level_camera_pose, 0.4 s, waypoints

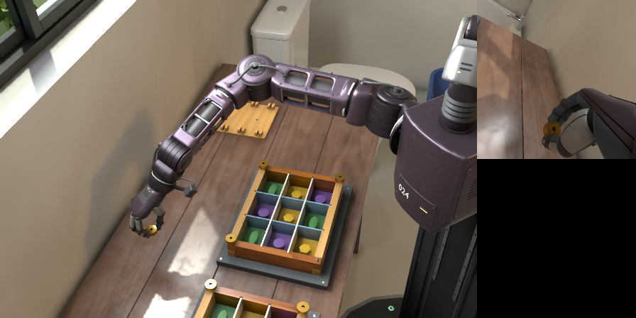R -273 967 841, 0 100 0, -86 0 -51, 18, tips 13 24 104, 20 53 105, 6 55 105, -8 35 48, -18 35 43. Base. Camera 1076, -5 67 74, 100 7 0
R432742460500600500414500449018t500500500i500500500m500500500r500500500l500500500 B500500500

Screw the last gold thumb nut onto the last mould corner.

R447741457500600500447500415003t501516494i499492497m499491497r500500501l501499501
